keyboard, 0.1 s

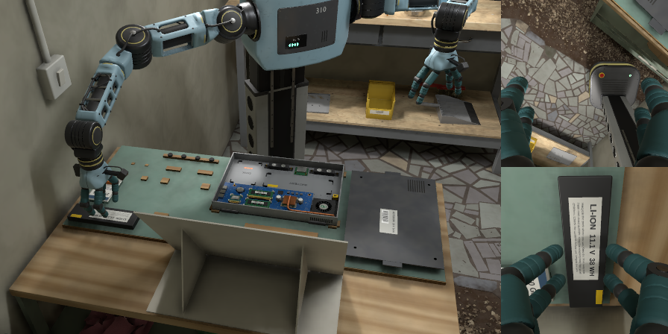R -414 861 989, 0 100 0, -23 0 -97, 43, tips 19 -29 131, 19 30 131, -19 30 131, -19 -30 131. L 507 706 1264, 0 100 0, -93 0 -36, 112, tips 19 66 131, 19 -66 131, -19 -66 131, -19 66 131. Base. Camera 925, -2 60 80, 100 3 0

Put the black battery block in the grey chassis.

-
